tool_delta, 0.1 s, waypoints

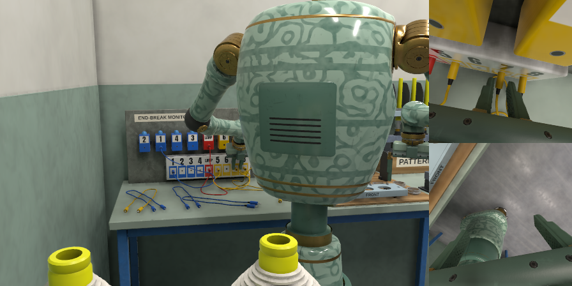R 634 337 1250, 0 100 0, 89 0 -45, 110. L 95 394 1709, -7 86 50, 99 1 14, 22. Base. Camera 470, 0 17 99, 100 1 0

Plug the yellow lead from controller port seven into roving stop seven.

R500500501 L482512437500500500500 B500500500
